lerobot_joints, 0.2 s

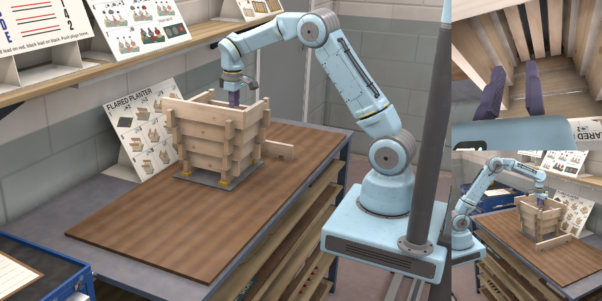R joints 3 33 -8 82 -17 78 -33, 616 -76 260, 0 0 -100, 0 100 0, 27. Torso joints 579. Base. Camera -176 1405 795, 45 -81 -39, -88 -48 0
{"j1.pos": 2.9, "j2.pos": 32.6, "j3.pos": -7.7, "j4.pos": 82.0, "j5.pos": -17.1, "j6.pos": 77.5, "j7.pos": -33.4, "grip.pos": 38, "t1.pos": 578.6, "forward.pos": 0.0, "left.pos": 0.0, "turn_left.pos": 0.0}

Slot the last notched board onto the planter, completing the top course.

{"j1.pos": 4.0, "j2.pos": 32.8, "j3.pos": -7.8, "j4.pos": 83.0, "j5.pos": -16.7, "j6.pos": 76.0, "j7.pos": -34.0, "grip.pos": 38, "t1.pos": 578.6, "forward.pos": 0.0, "left.pos": 0.0, "turn_left.pos": 0.0}
